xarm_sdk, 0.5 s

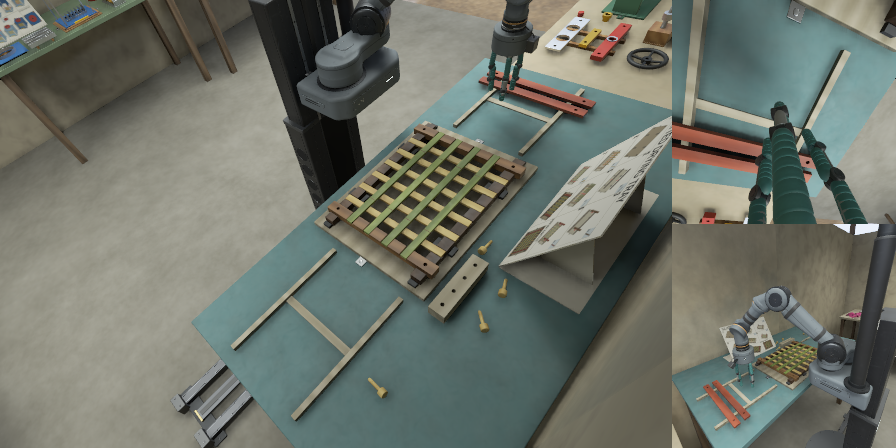R 411 340 70, -1 -1 -100, -47 -88 1, 56. Base. Camera 900 -693 869, -53 33 -78, 70 69 -18
arm.set_servo_cartesian([411.0, 340.2, 69.8, 179.4, 0.3, -27.9])
arm.set_gripper_position(371)
base.move(0.0, 0.0, 0.0)

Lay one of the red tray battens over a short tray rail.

arm.set_servo_cartesian([433.5, 387.4, 69.3, 179.8, 0.3, -48.4])
